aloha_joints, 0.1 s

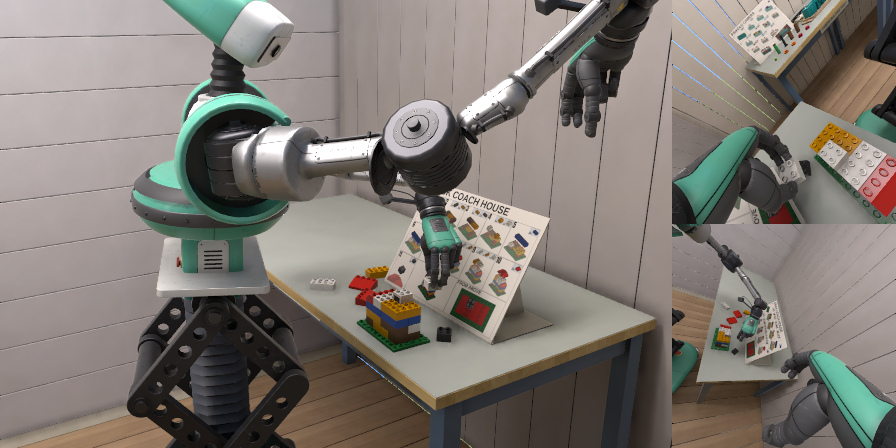R joints 99 43 -47 56 101 -111 -50, 525 -308 1287, 0 1 -100, 27 96 1, 77, tips 15 1 124, 24 93 125, 6 92 125, -10 40 66, -22 39 59. L joints 54 43 -64 95 90 -64 -51, 452 85 890, 0 0 -100, -1 100 0, 26, tips 15 -26 124, 24 -66 125, 6 -67 125, -10 -41 57, -22 -41 51. Torso joints 315. Base. Camera -20 -1161 1426, 19 94 -30, 98 -20 -1
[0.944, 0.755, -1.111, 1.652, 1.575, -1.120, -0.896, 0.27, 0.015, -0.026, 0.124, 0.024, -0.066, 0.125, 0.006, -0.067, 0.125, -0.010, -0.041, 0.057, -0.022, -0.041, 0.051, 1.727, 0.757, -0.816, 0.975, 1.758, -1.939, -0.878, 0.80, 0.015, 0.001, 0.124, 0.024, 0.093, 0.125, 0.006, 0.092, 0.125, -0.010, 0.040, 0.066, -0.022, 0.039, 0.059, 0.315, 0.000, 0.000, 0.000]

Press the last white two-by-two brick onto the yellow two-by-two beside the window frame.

[0.933, 0.865, -1.125, 1.918, 1.483, -1.062, -0.621, 0.11, 0.018, -0.056, 0.112, 0.022, -0.049, 0.119, 0.006, -0.052, 0.119, -0.011, -0.042, 0.056, -0.021, -0.041, 0.052, 1.727, 0.756, -0.816, 0.975, 1.757, -1.939, -0.878, 0.80, 0.015, 0.001, 0.124, 0.024, 0.094, 0.125, 0.006, 0.092, 0.125, -0.010, 0.040, 0.066, -0.021, 0.040, 0.059, 0.315, 0.000, 0.000, 0.000]
